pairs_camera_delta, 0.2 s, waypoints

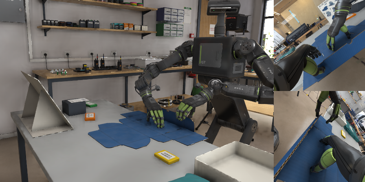R 96 169 1236, -3 99 17, 58 15 -80, 96, tips 16 -11 123, 21 106 124, 3 110 124, -13 107 122, -28 104 102. L 234 135 1153, -32 93 17, 86 21 47, 44, tips 15 -20 124, 21 -79 126, 4 -79 125, -12 -80 122, -27 -82 109. Base. Camera 1202, 1 -98 -20

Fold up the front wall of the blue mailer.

R: position x=+0 y=+15 z=+8 rotation rx=+2.9 ry=-0.2 rz=+0.9 grip=-8 thumb thumb_x=-1 thumb_y=+3 thumb_z=+1 index index_x=+0 index_y=+0 index_z=+0 middle middle_x=+1 middle_y=-11 middle_z=+4 ring ring_x=+0 ring_y=+0 ring_z=+0 little little_x=+0 little_y=+0 little_z=+0 | L: position x=+13 y=+12 z=-16 rotation rx=+2.0 ry=+2.1 rz=+5.1 grip=+1 thumb thumb_x=-2 thumb_y=+1 thumb_z=+0 index index_x=+0 index_y=-1 index_z=+0 middle middle_x=+0 middle_y=+0 middle_z=+0 little little_x=+0 little_y=+0 little_z=+0 | base forward=+0 left=+0 turn_left=+0.0
